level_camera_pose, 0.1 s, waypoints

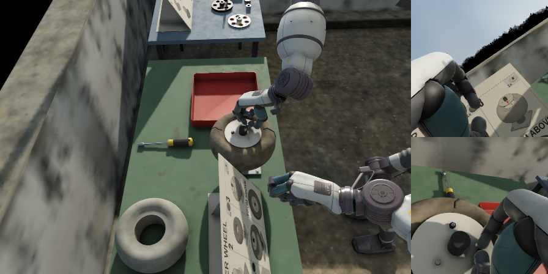R 113 868 712, -7 99 -10, -80 0 60, 0, tips 23 45 133, 27 70 135, 9 54 86. L 163 784 384, -55 83 15, 80 56 -21, 6, tips 24 -39 133, 26 -77 136, 9 -55 93. Base. Camera 1043, -4 80 60, 100 4 0
R528717428493599490420500560000t500500500i500500500m500500500 L541696346445583515580556479006t500500500i500500500m500500500 B500500500

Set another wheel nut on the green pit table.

R528717428503599486401501484000t502506498i501494497m500501498 L540696346446583515580556479005m500501499 B501501500
